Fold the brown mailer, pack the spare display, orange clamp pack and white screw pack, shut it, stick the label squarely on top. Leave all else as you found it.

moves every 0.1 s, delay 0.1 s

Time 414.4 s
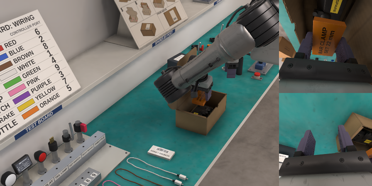C530 R589722660500600500498500400054e666650673 L551728620511597519414500552054e515664537

L495518503489499507500
L496523501489499506500
L499526501491500505500
L500521501495500503500
L500515499
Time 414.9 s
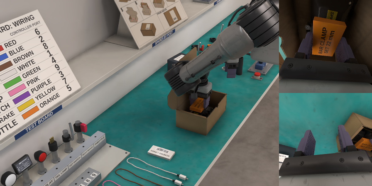C530 R590722660500600500498500400054e666650673 L550740621501600501414500551054e524664548

L502509498
L504505497500500500512
L504501498
hold
hold
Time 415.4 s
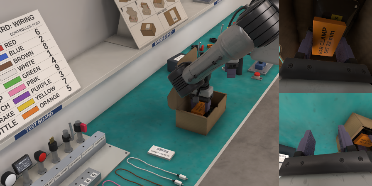C530 R589722660500600500498500400054e666650673 L551743620500600500414500551061e527666549

hold
hold
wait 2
L501481499507500496500
L501463496514499492500e467495470
L495462483514492492500
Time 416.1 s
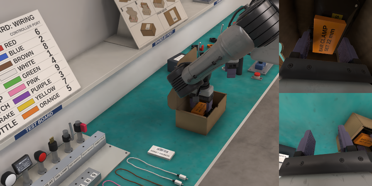C530 R590722660500600500498500400054e666650673 L552740621503600504414500551066e524666546

L491471471511484493508
L488480460505477496500
L483487452498472500500
L480491450493470501500
L478495451492470500500
